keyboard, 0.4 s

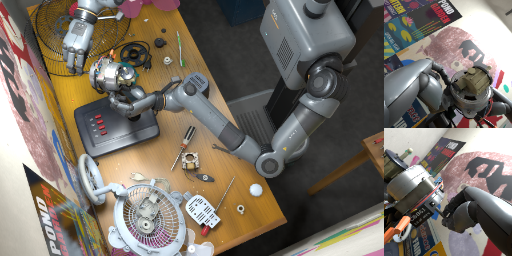R -297 984 585, -22 86 -46, -20 -50 -84, 2, tips 16 37 123, 24 56 125, 6 55 124, -14 43 56. L -203 1015 531, -88 -28 39, 33 23 92, 0, tips 17 -36 107, 25 -59 109, 6 -44 75, -13 -40 67. Base. Camera 1384, 3 93 38, 100 -4 0

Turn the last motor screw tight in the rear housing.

R> x2 L> a1 r2 s1 k19 e2 j4 thumb 0 -1 0 index 0 2 -1
